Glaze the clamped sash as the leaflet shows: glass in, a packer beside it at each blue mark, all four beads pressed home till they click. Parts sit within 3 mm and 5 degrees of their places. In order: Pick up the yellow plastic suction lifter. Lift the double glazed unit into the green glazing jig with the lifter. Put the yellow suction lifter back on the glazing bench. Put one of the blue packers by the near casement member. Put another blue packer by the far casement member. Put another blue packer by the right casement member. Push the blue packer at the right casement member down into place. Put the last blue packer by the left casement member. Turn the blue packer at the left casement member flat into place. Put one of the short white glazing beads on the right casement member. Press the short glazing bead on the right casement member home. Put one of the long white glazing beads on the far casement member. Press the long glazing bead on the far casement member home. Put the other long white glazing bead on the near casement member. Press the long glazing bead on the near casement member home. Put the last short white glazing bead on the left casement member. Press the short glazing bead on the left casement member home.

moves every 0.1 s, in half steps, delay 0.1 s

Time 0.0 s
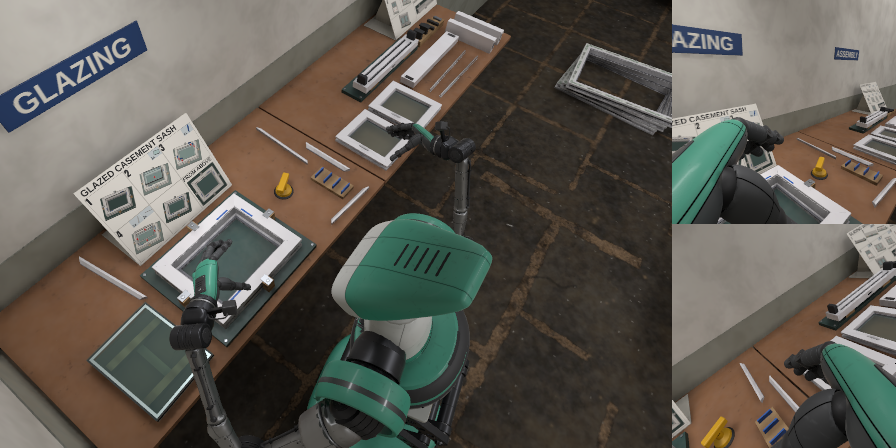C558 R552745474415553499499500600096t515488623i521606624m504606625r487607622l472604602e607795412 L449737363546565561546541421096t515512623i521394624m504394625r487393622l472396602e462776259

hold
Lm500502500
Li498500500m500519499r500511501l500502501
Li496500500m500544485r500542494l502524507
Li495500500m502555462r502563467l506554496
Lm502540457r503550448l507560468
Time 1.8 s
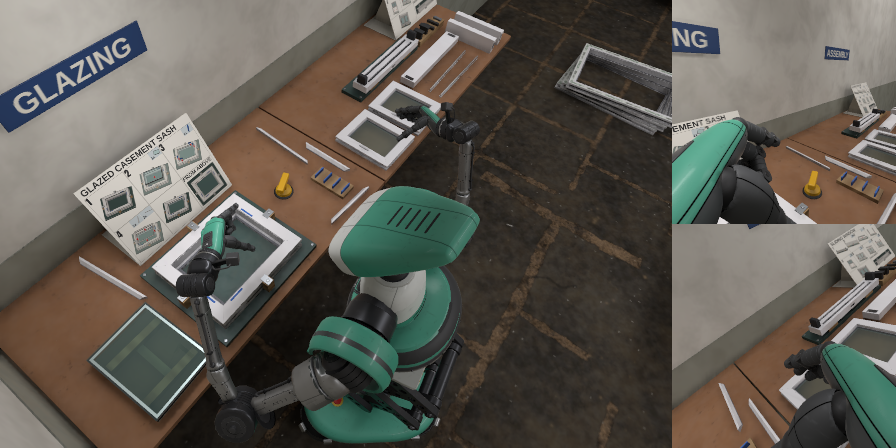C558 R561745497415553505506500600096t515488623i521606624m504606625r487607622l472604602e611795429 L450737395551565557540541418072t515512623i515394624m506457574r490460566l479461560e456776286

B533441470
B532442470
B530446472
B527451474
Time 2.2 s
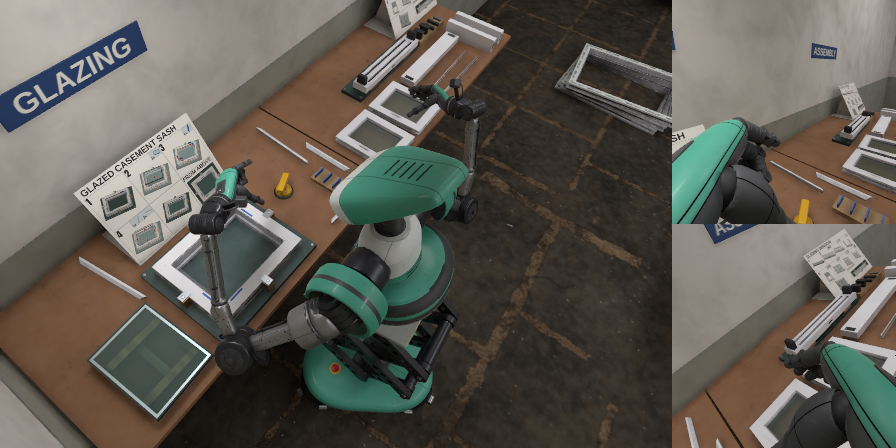C558 R573745525416553513515500599096t515488623i521606624m504606625r487607622l472604602e617795452 L454738432556565552533540415072t515512623i515394624m506457574r490460566l479461560e450776323

B523459478
B518468483
B513478489
B507489494
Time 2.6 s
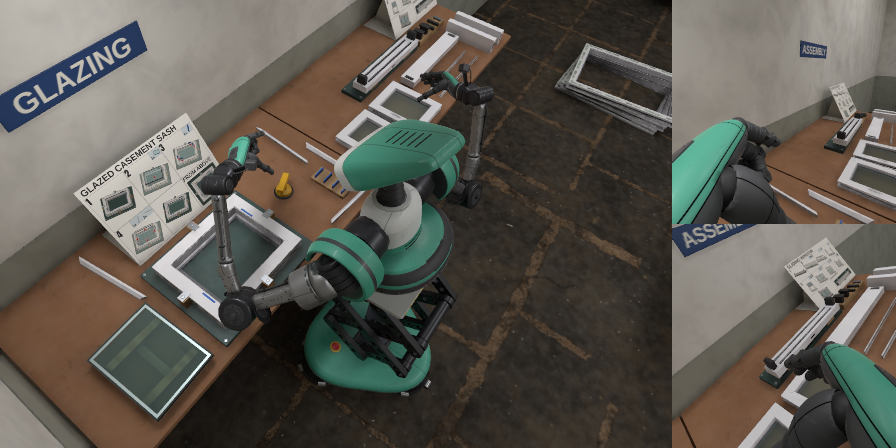C558 R583746542417553517520500598096t515488623i521606624m504606625r487607622l472604602e623795468 L459738457559565549528540413072t515512623i515394624m506457574r490460566l479461560e448776350

hold
hold
hold
hold
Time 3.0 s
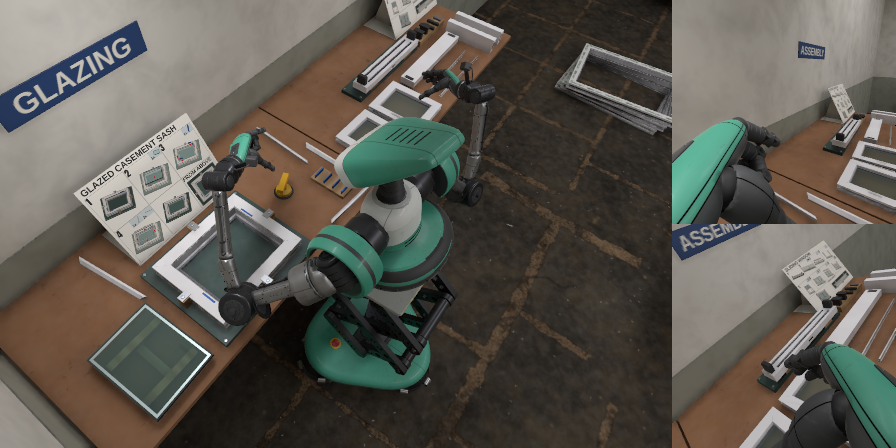C558 R584745542417553518521500598096t515488623i521606624m504606625r487607622l472604602e624795470 L459737458559565549527541413072t515512623i515394624m506457574r490460566l479461560e448776354

L501500504
hold
hold
hold
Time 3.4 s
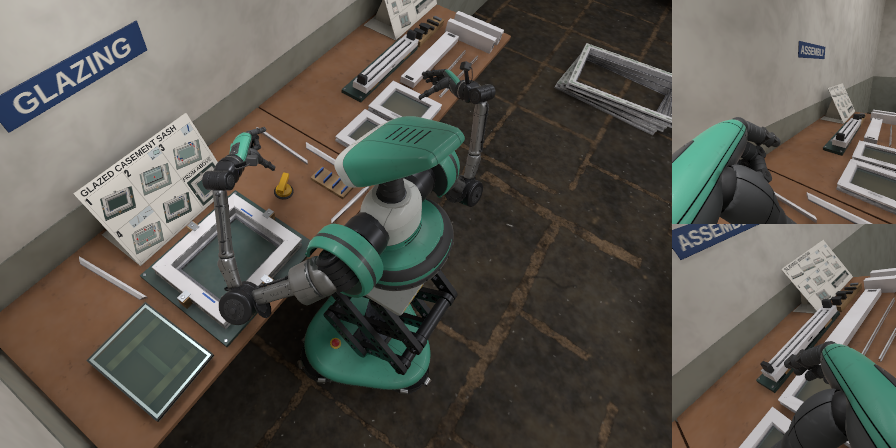C558 R584745543417553518521500598096t515488623i521606624m504606625r487607622l472604602e624795470 L459737458559565549527541413072t515512623i515394624m506457574r490460566l479461560e448776354

hold
hold
L503510507498500508500
L504520511497500518500
L507532518495502526500
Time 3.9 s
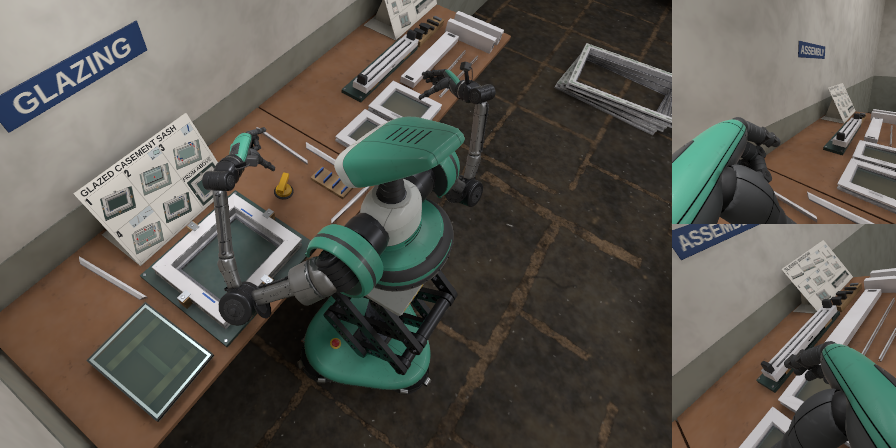C558 R584745543417553518521500598096t515488623i521606624m504606625r487607622l472604602e624795470 L459738459558566548527541413072t515512623i515394624m506457574r490460566l479461560e448776354

L508538524494502531500
L509544526491502535500
L509544526491502535500
L510544524491502535500
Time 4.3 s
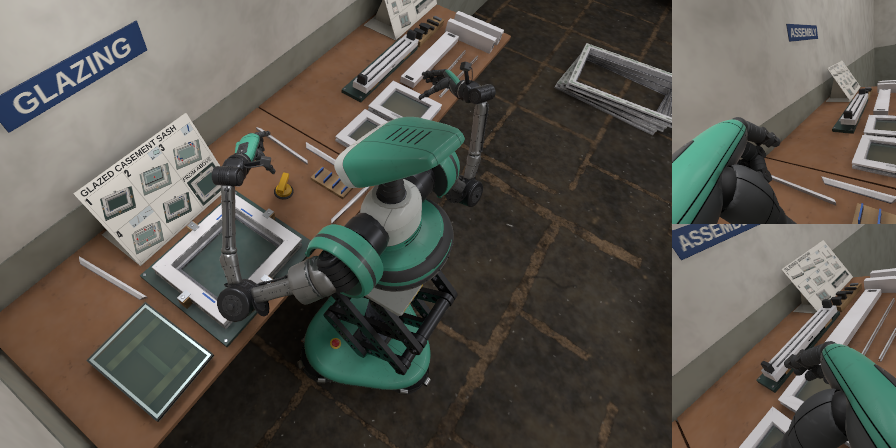C558 R584745543417553518521500598096t515488623i521606624m504606625r487607622l472604602e624795470 L460747463543579544516541410072t515512623i515394624m506457574r490460566l479461560e447775356

L510544524491502535500
L510544524491504535500
L509544526491504535500
L509544526489502535500
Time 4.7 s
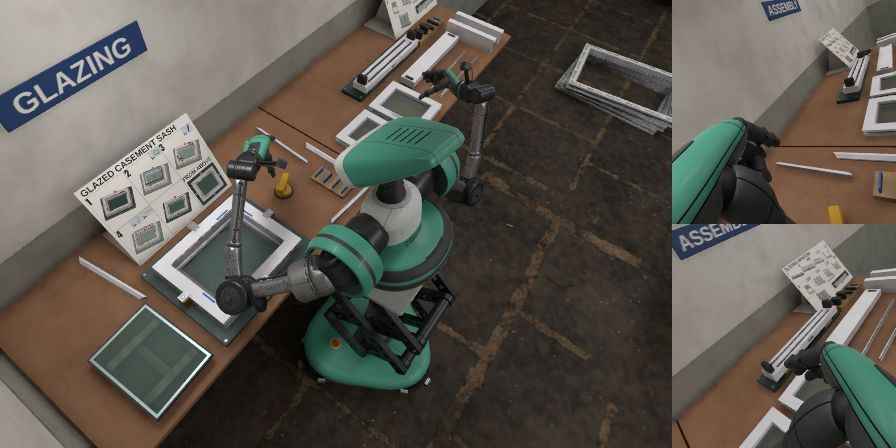C558 R584745543417553518521500598096t515488623i521606624m504606625r487607622l472604602e624795470 L461758469519591537502537407072t515512623i515394624m506457574r490460566l479461560e446773361

L511546525489502535500
L511546525489504535500
L510548524489504535500
L510546524489504535500
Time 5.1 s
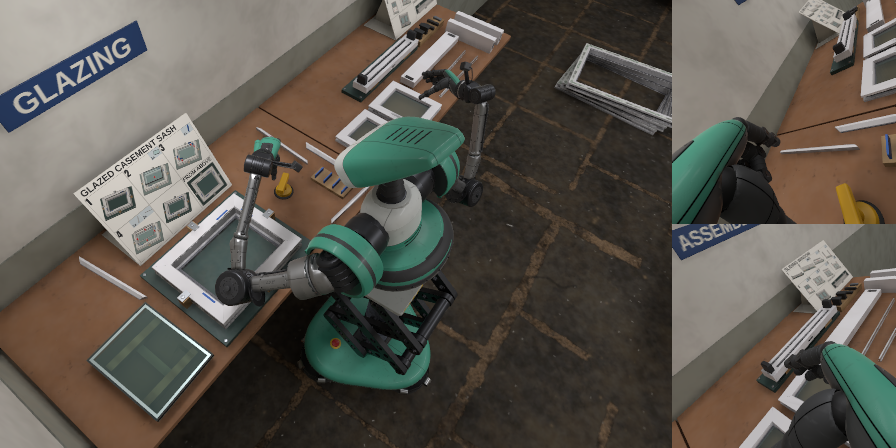C558 R584745543417553518521500598096t515488623i521606624m504606625r487607622l472604602e624795470 L462767473499595531493531405072t515512623i515394624m506457574r490460566l479461560e445773365

L510548524487504534500
L510548524487504534500
L510548524488502532500
L510548522488502532500
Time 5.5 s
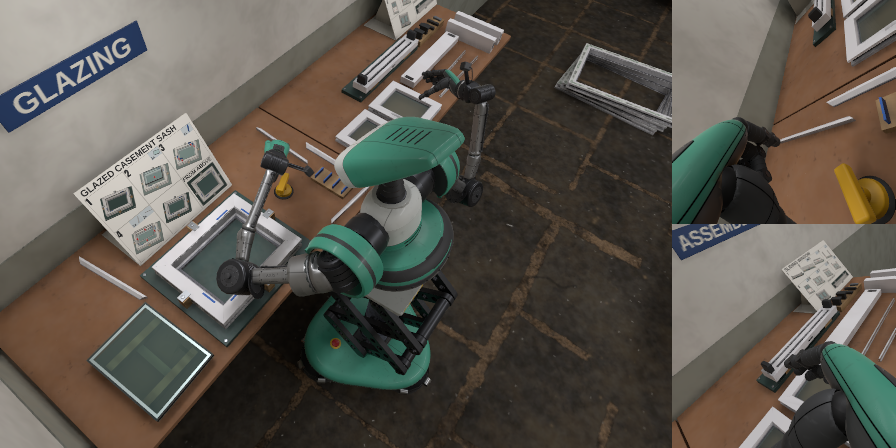C558 R584745543417553518521500598096t515488623i521606624m504606625r487607622l472604602e624795470 L463777478476594523484519403072t515512623i515394624m506457574r490460566l479461560e445772372

L510548520486504532500
L509544516486504530500
L506538513489502524500
L504534509493502515500
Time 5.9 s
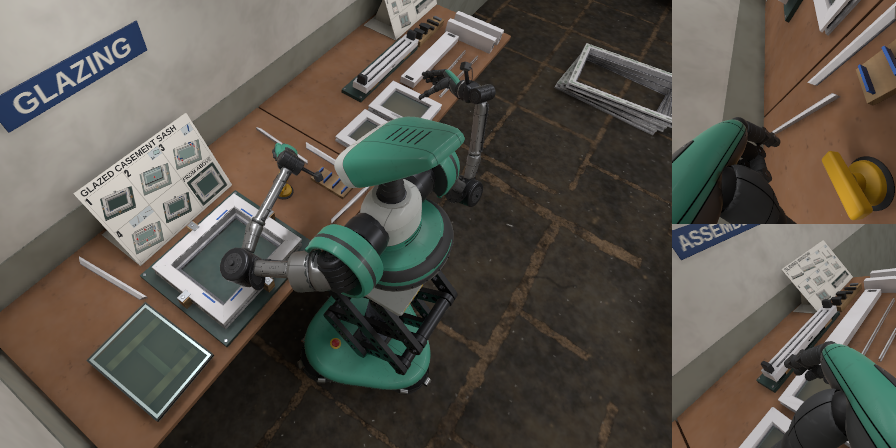C558 R584745543417553518521500598096t515488623i521606624m504606625r487607622l472604602e624795470 L464787482455588514479505402072t515512623i515394624m506457574r490460566l479461560e447772379

L503530505497500507500
L502518500
hold
hold
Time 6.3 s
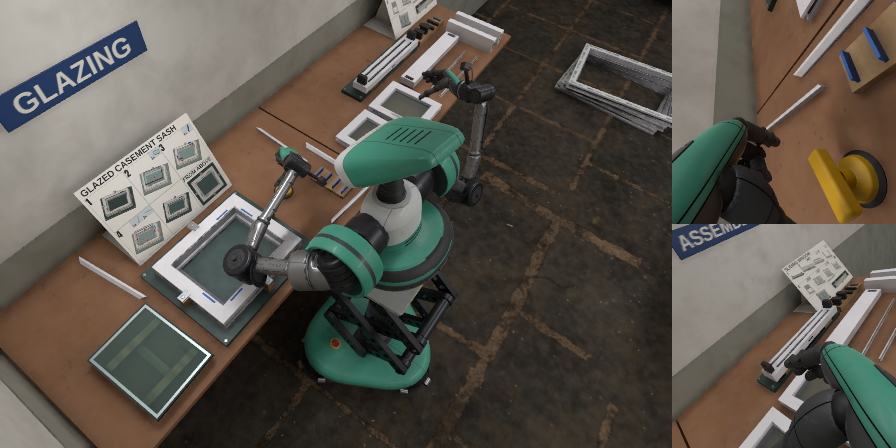C558 R584745543417553518521500598096t515488623i521606624m504606625r487607622l472604602e624795470 L465793483449585512478500402072t515512623i515394624m506457574r490460566l479461560e448773381

hold
hold
L505524495500500502500
L508546491500498502500
L507552493
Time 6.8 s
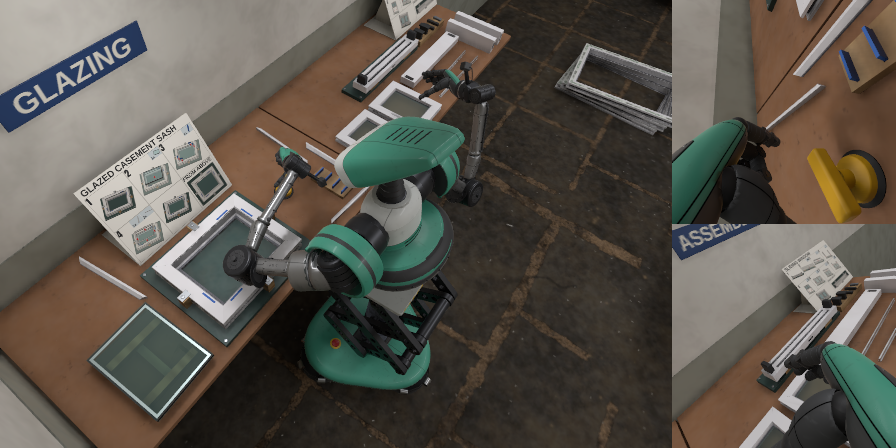C558 R584745543417553518521500598096t515488623i521606624m504606625r487607622l472604602e624795470 L465795483448585512478500402072t515512623i515394624m506457574r490460566l479461560e448774381

L503544496
L500534498
L500522500
L500510500
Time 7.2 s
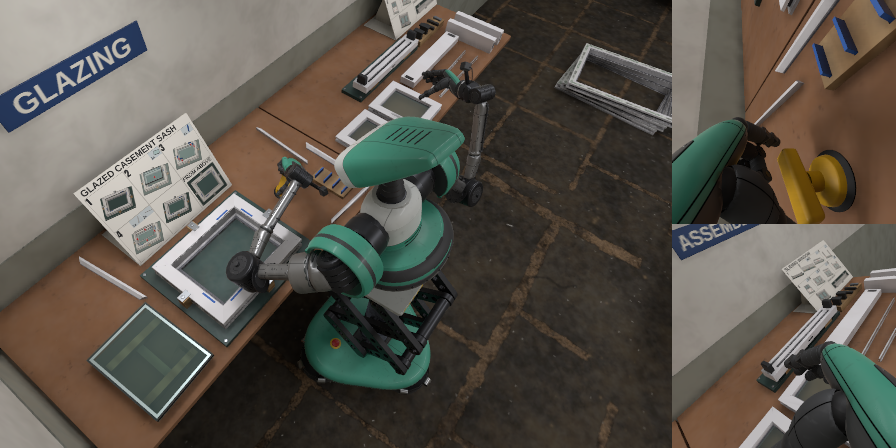C558 R584745543417553518521500598096t515488623i521606624m504606625r487607622l472604602e624795470 L466805482448585511479500402072t515512623i515394624m506457574r490460566l479461560e450778378

hold
L500500500
hold
Lt500497501i500502501
Lt500495501i500504501
Li500505501
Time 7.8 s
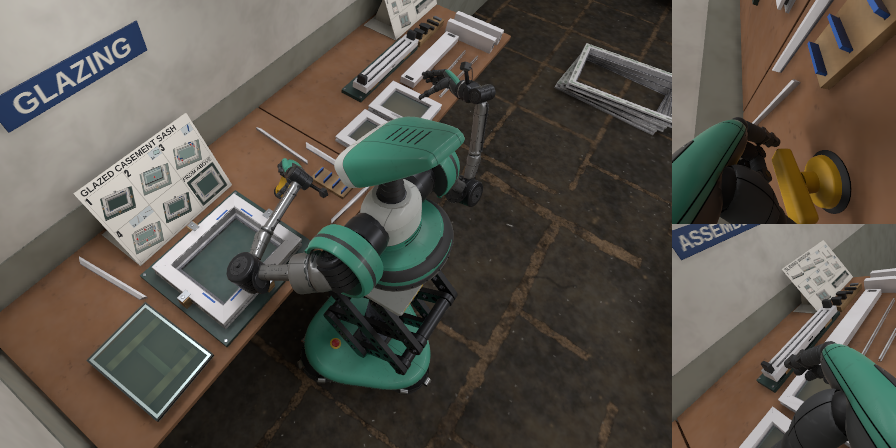C558 R584745543417553518521500598096t515488623i521606624m504606625r487607622l472604602e624795470 L466806482448585511479500402071t515512623i515395624m506457574r490460566l479461560e450779378

Lt500495501i500505501
Lt500494500i500497499
Lt500498501i500496499
Lt500482502i500512502m500500498r500500498l500500499
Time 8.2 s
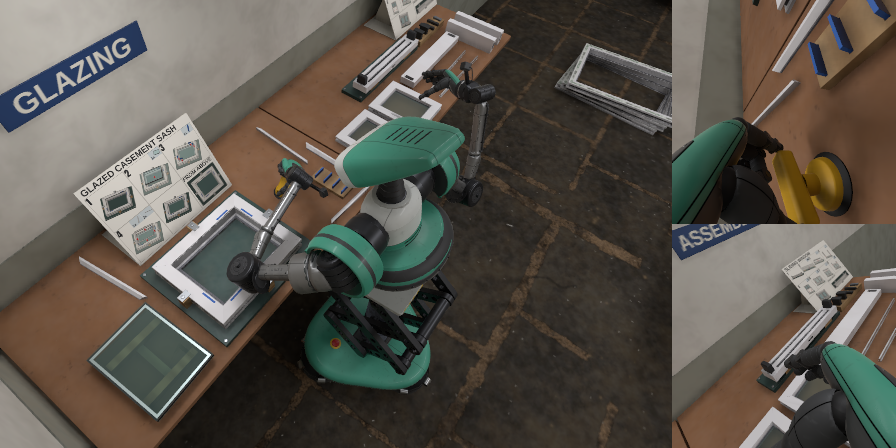C558 R584745543417553518521500598096t515488623i521606624m504606625r487607622l472604602e624795470 L466806482448585511479500402062t515506624i515403626m506457574r490460566l479461560e450779378

Lt501466501i501531502m500500497r500500497l501500497
Lt502454497i502544499m500500497r500500497
Li502541498m500500497r500500497l501499497
Lt503456495i503541497m500500497r500500497
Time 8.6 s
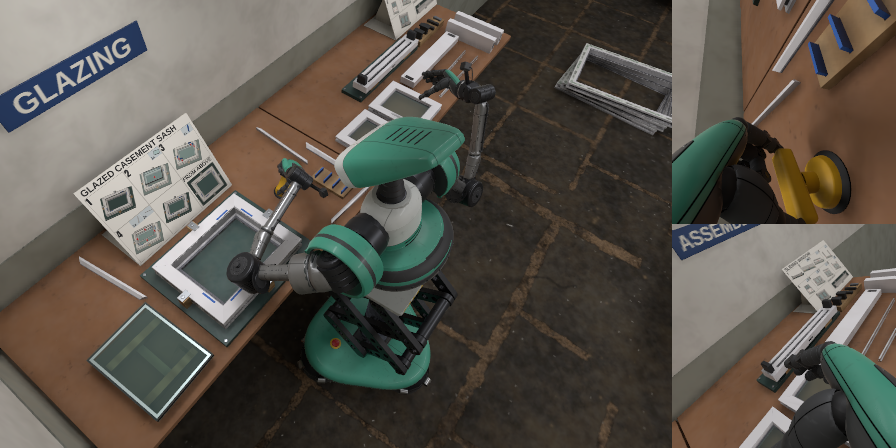C558 R584745543417553518521500598096t515488623i521606624m504606625r487607622l472604602e624795470 L466806482448585511479500402053t515500626i515407627m506457571r490460564l479461557e450779378

Lm500500497r500500497l500500498
L500500500m500500497r500500497l500500498
L500488500
L498470498t502456495m500500497r500499497l500499498
L497436495
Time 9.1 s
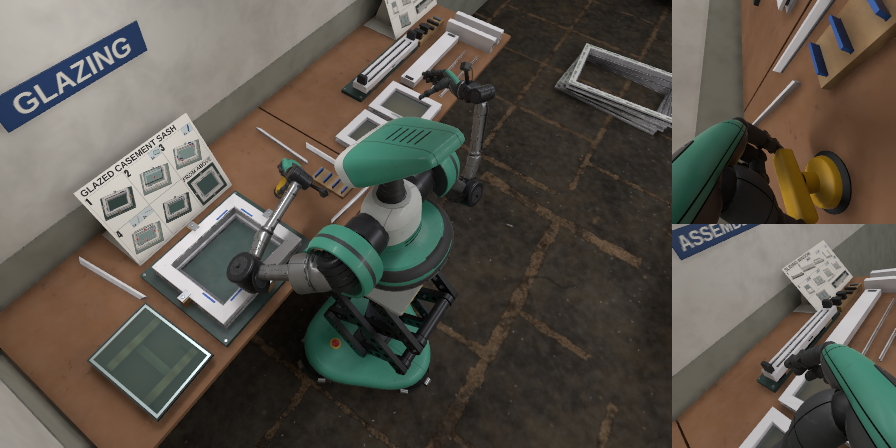C558 R584745543417553518521500598096t515488623i521606624m504606625r487607622l472604602e624795470 L466805482448585511479500402054t515501625i516408627m506457567r490460559l479460554e450779378

L494408491500498500500i502540497m500500497l500499498e481460513
L482400478500494500500t502455495m500499498r499499499
L469410461500490498500
L452440442498488498500
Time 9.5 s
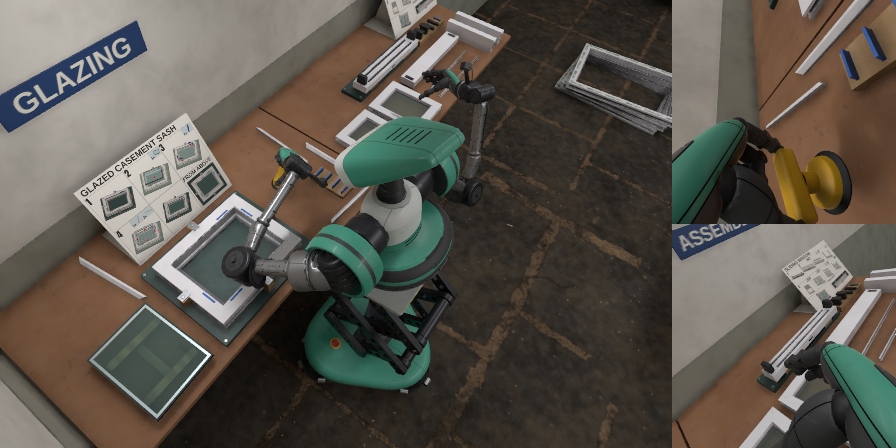C558 R584745543417553518521500598096t515488623i521606624m504606625r487607622l472604602e624795470 L464789480448585511480500402054t515501625i516408627m506456564r490459557l478459552e447772380

L439464425498488498500m500499499r500499499l500499499
L433482418500488498500
L431486415500490500500
L431488415498490500500e499476400
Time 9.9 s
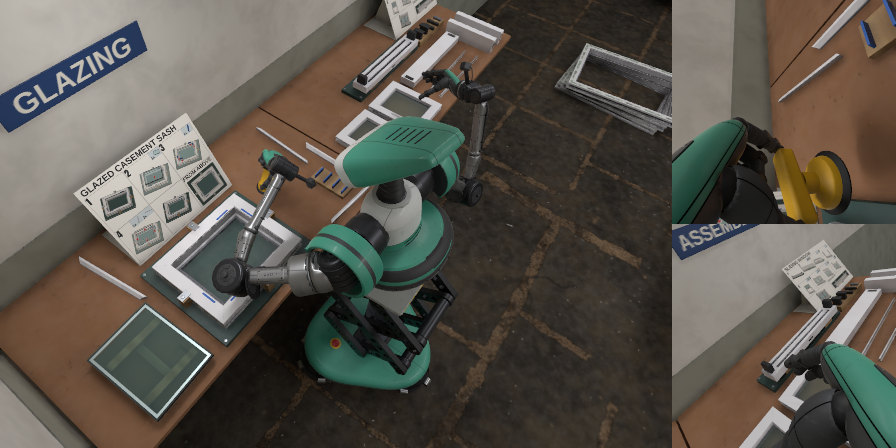C558 R584745543417553518521500598096t515488623i521606624m504606625r487607622l472604602e624795470 L452780465449585506489501401054t515500625i516408627m506455562r490458556l478458551e443768366

L433488416498488500500e505470401
L433490416498488500500e513470403
L433490416498488500500e521468404
L435490416498490500500t504455495r500499500e527460405
